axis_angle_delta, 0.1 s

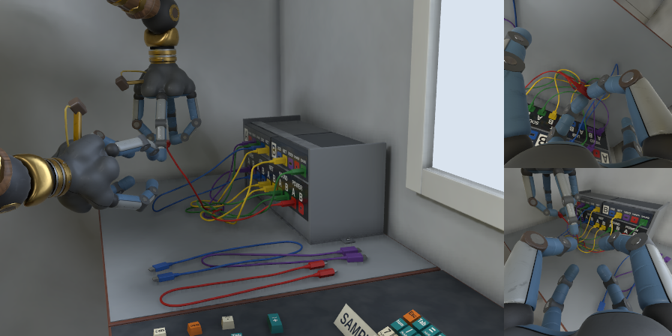R 525 -92 989, 71 69 -15, 42 -59 -69, 55, tips 0 -38 178, 37 0 179, 0 37 179, -37 0 179. L 610 122 989, 0 0 -100, -97 25 0, 5, tips 0 12 162, 116 0 177, 0 -13 162, -116 0 177. Base. Camera 460 -1056 1209, 27 93 -23, 96 -29 -3

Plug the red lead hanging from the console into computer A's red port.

right position: -2.7 4.8 -0.6; rotation: -0.08 0.13 0.99 7.6; gripper: 5.5; thumb: 0.0 0.1 0.0; index: -0.1 0.0 0.0; middle: 0.0 -0.1 0.0; ring: 0.0 0.0 0.0
left position: 1.0 1.1 -0.4; rotation: -0.01 0.00 -1.00 14.0; gripper: 0.0; thumb: 0.0 -0.8 -0.6; index: 0.0 0.0 -0.1; middle: 0.0 1.2 -0.9; ring: 0.0 0.0 0.0
base: 0.0 0.0 0.0
